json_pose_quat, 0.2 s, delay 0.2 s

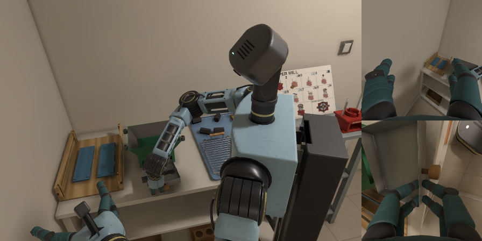R 451 -59 66, 25 -31 -92, -56 73 -40, 0, tips 19 -7 131, 19 7 130, -19 7 130, -19 -7 130. L 368 395 489, 88 -43 -21, -43 -90 7, 112, tips 19 66 131, 19 -66 131, -19 -66 131, -19 66 131. Base. Camera 52 622 897, 30 -79 -54, -95 -32 -6
{"right": {"position": [0.451, -0.059, 0.066], "rotation": [0.067, -0.314, 0.927, -0.191], "gripper": 0.000, "thumb": [0.019, -0.007, 0.131], "index": [0.019, 0.007, 0.130], "middle": [-0.019, 0.007, 0.130], "ring": [-0.019, -0.007, 0.130]}, "left": {"position": [0.368, 0.395, 0.489], "rotation": [0.163, 0.763, -0.151, 0.606], "gripper": 0.112, "thumb": [0.019, 0.066, 0.131], "index": [0.019, -0.066, 0.131], "middle": [-0.019, -0.066, 0.131], "ring": [-0.019, 0.066, 0.131]}, "base": [0.000, 0.000, 0.000]}

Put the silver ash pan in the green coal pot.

{"right": {"position": [0.462, -0.081, 0.045], "rotation": [0.069, -0.315, 0.927, -0.193], "thumb": [0.019, 0.007, 0.123], "index": [0.019, -0.012, 0.120], "middle": [-0.019, -0.011, 0.121], "ring": [-0.019, 0.016, 0.116]}, "left": {"position": [0.368, 0.394, 0.489], "rotation": [0.163, 0.763, -0.151, 0.607]}}
